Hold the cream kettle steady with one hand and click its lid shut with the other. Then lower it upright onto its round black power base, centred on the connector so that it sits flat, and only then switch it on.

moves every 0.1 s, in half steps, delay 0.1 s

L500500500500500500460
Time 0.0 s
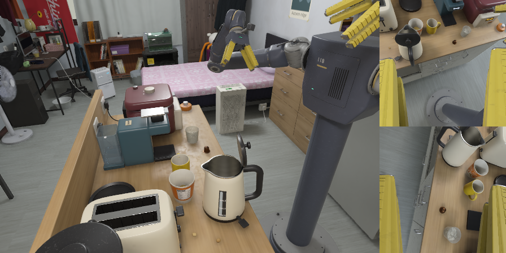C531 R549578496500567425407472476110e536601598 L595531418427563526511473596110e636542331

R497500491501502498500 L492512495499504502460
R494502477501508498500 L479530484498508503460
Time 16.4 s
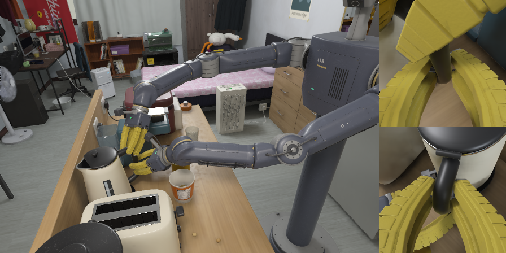C531 R436633426473574439426525563021e516582519 L439652430416547528531498595018e575621408

R509506501 L493506496
R507504500498500499500 L495504497498498503500
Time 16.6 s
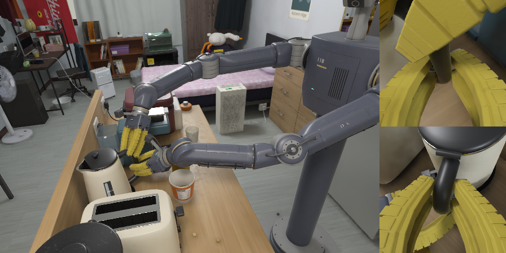C531 R436635426473574439426525563021e516583519 L439653430416547528531498595018e575621408

R503500499 L497500498499500502500
R503498499 L498500499
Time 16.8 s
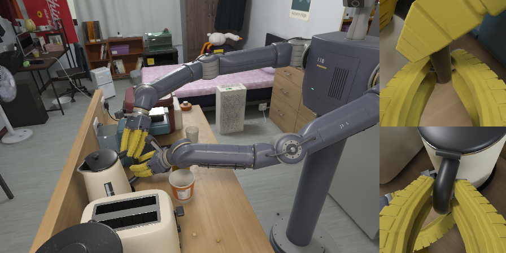C531 R436635426473574439426525563021e517583519 L439654430416547528531498595018e575621409

R500500500 L500500500500500500500
R502500501500500500500
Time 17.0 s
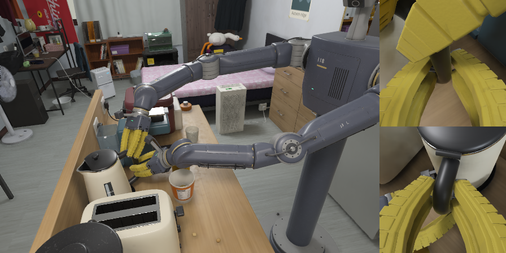C531 R436635426473574439426525563021e517583519 L439654430417547528531498595018e575621409

hold
hold
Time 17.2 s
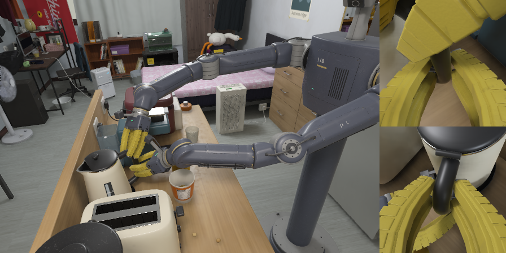C531 R436635426473574439426525563021e517583519 L439654430417547528531498595018e575620409

hold
R501500498498500499527 L500502500499500502529
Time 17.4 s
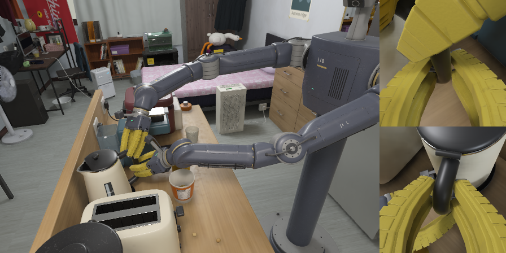C531 R436635426473574439426525563021e517583519 L439654430417547528531498595018e575621409

hold
hold
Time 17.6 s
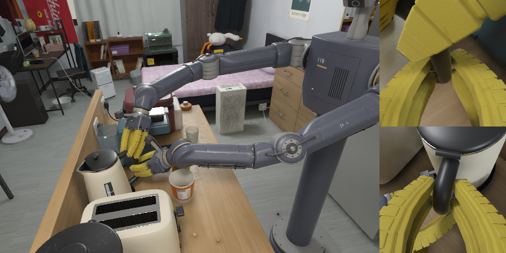C531 R436635426473574439426525563021e517583519 L439654430417547529531498595019e575621409

R502500501
hold
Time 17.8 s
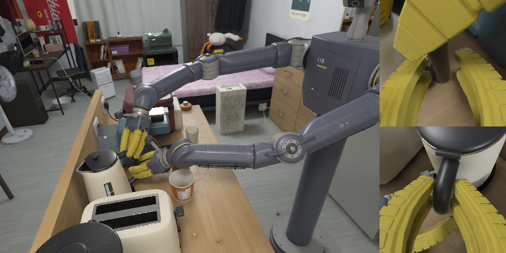C531 R436635426473574439427525563027e517583519 L439654430416547528531498595047e575621409

hold
hold
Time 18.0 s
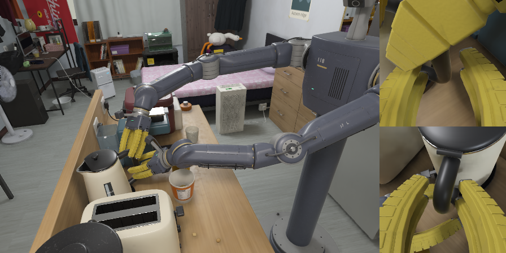C531 R436635426473574439427525563045e517583519 L439654430416547528531498595047e575621409

hold
hold
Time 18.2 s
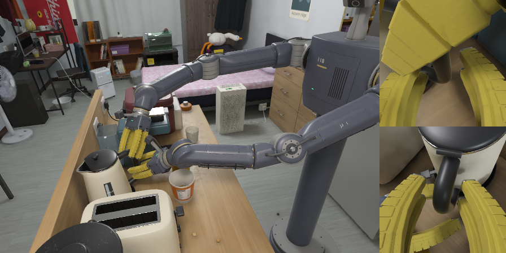C531 R436635426473574439427525563047e517583519 L439654430416547528531498595047e575621409

hold
hold
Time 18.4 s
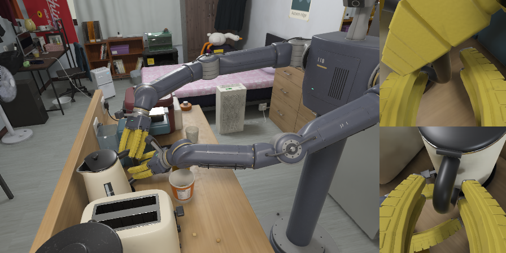C531 R436635426473574438427525563047e517583519 L439654430416547528531498595047e575621409

hold
R503492507 L510494495
